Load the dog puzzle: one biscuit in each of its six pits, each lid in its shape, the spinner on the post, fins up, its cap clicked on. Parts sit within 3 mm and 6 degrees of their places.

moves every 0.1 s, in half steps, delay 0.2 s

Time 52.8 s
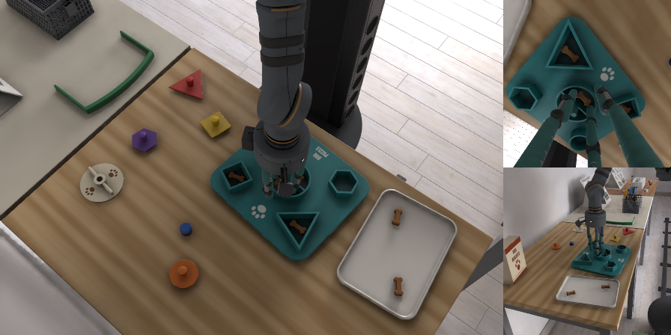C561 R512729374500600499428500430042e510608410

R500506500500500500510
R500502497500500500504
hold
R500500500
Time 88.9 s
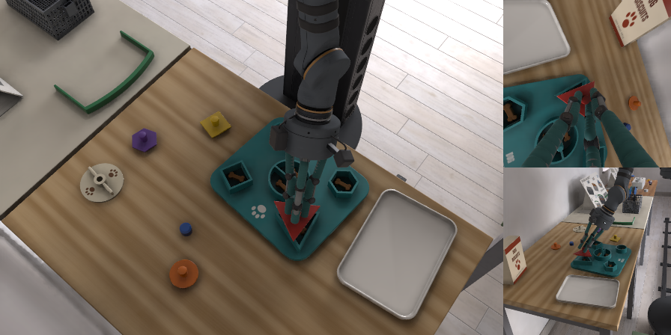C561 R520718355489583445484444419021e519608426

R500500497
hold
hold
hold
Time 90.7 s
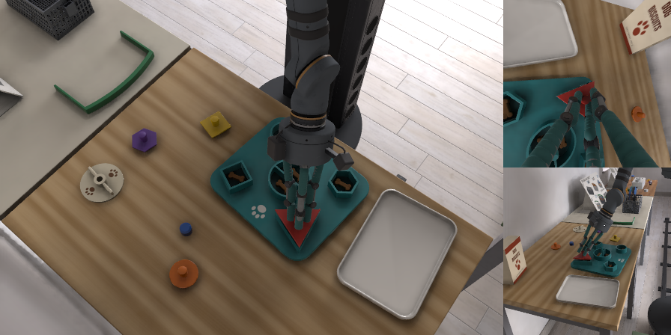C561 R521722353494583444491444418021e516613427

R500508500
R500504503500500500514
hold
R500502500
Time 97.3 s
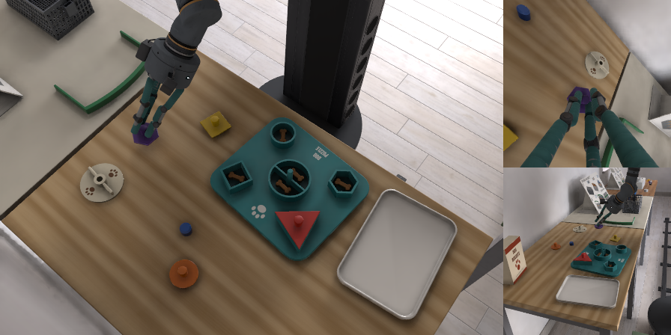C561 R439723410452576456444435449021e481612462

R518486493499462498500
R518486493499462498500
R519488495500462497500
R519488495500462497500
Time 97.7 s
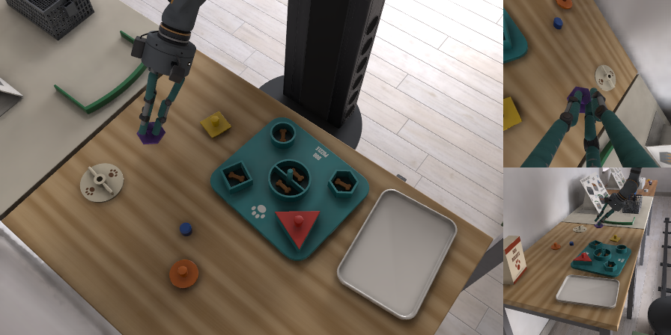C561 R443720408466576444461435435021e478610469

R519488495499462498500
R519488495499462498500
R519486495500460497500
R519488495502460499500
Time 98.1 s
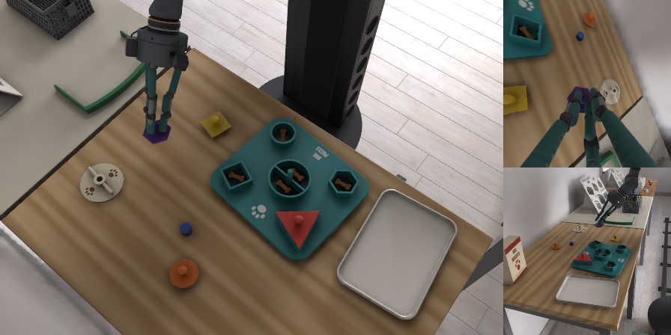C561 R447718407483576437480435427021e471607472

R519488495500462500500
R519488495499462498500
R521486493499462498500
R519488495502462499500
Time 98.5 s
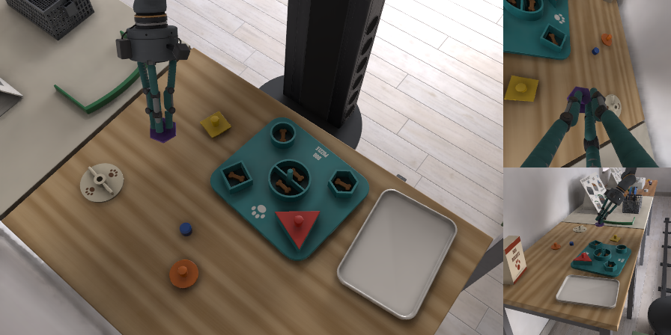C561 R451715406501576435502435424021e463604471

R520490496502462499500
R521490493500462500500
R521490493500464500500
R520490496500464500500
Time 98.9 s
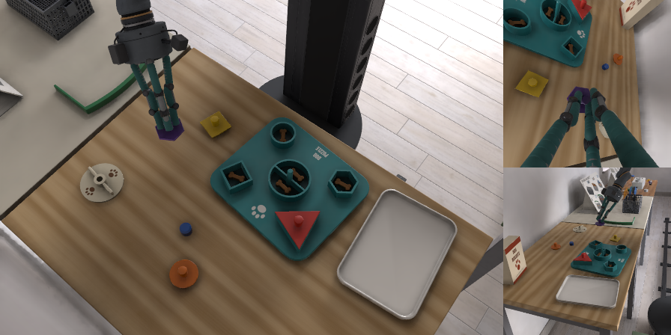C561 R455712405521576438523435427021e456602468

R520490496500462500500e489504483
R520492496500462500500
R520492496499462498500
R522492495499466498500
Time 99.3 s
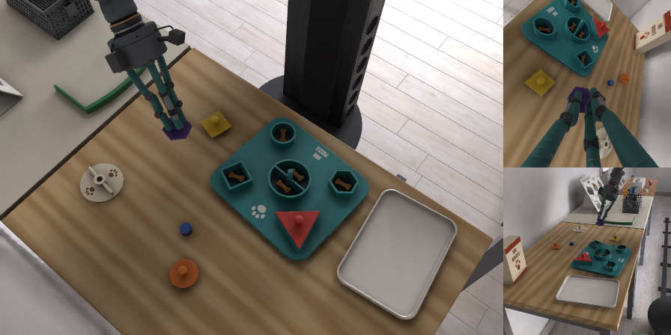C561 R460710404537576446542435437021e452602464

R526494494500482500500
R532492492501500502500
R538488489500518500500
R540488485500532500500
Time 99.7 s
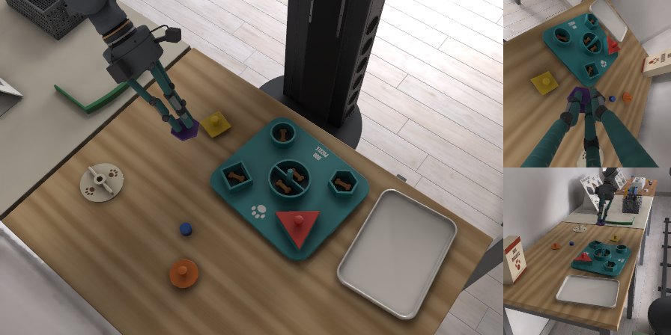C561 R464708403548576456555435448021e451603459

R543492486500536500500
R545494486500536500500e561482517
R545496486500538500500
R545498486500538500500
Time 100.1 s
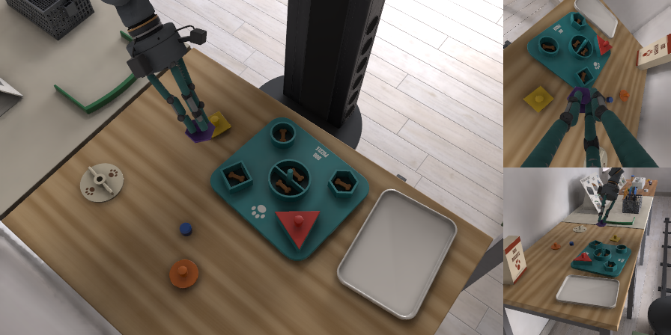C561 R473706400538576448544435438021e460597460

R545500486499536498500
R544500484499536498500
R544498484500538500500
R545498486500538500500
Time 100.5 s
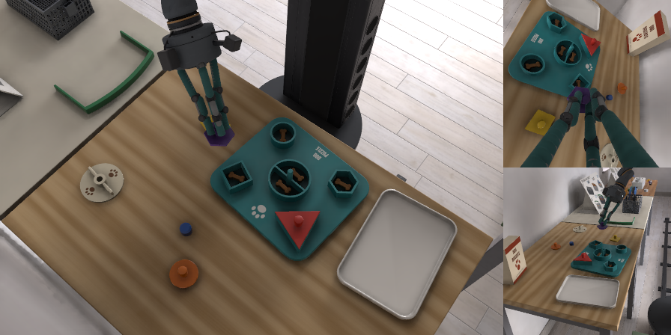C561 R483706396522576439525435428021e475595463

R547498485498538501500
R546498483498538501500e584506508
R545500486500538500500e577502493
R545500486500536500500e571498483
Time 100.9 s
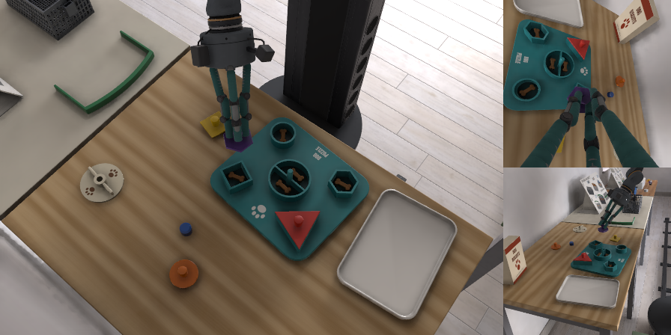C561 R494705393502576435501435424021e498596466

R544500484501536502500e569500474
R543500486501536502500e566500464
R544500487501538502500e567498452
R541502487500538503500e569498443
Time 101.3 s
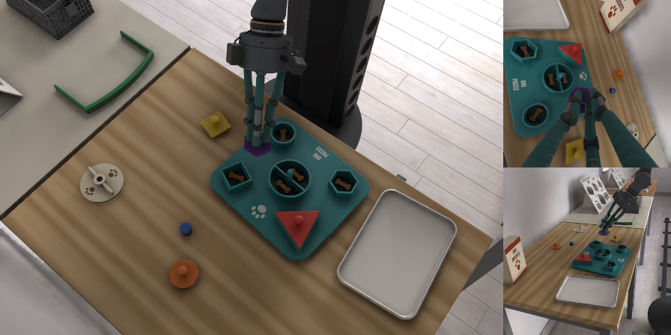C561 R503705390487576436483435426021e509596463

R543504486500538503500e571504444
R544504484500540503500
R545506486500540503500
R545508486498536501500
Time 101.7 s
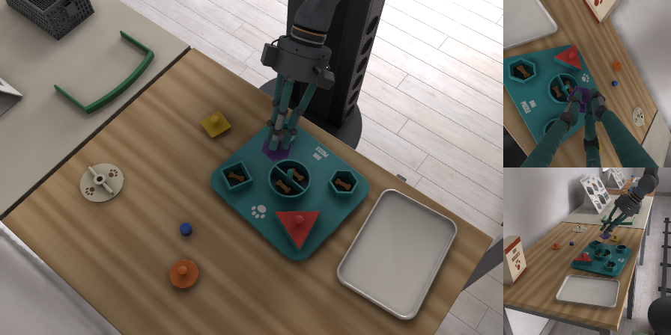C561 R512706387471577443464436433021e523596452

R541508487498520501500
R535510489500500500500
R529508491500482500500
R528508490499468498500
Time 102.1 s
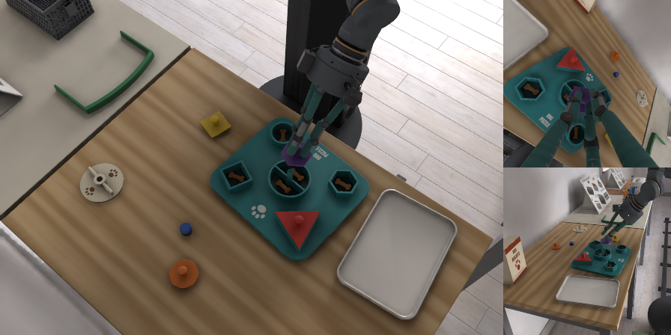C561 R523708384457576451450435443021e537601444

R528508490499462498500
R529510491499462498500
R528510493502462499500
R528510493502462499500
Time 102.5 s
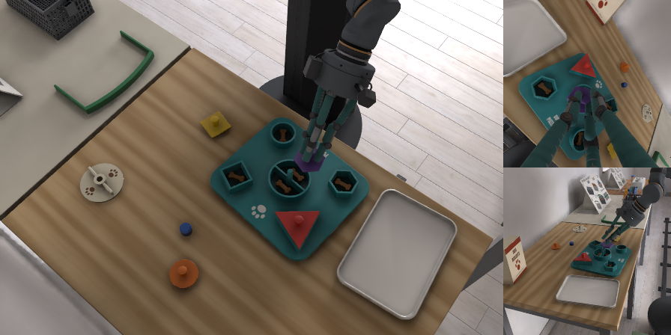C561 R528710382467576444462435435021e536601446

R519508495502474499500e487500500
Re496498495
R499500498499498498500
hold
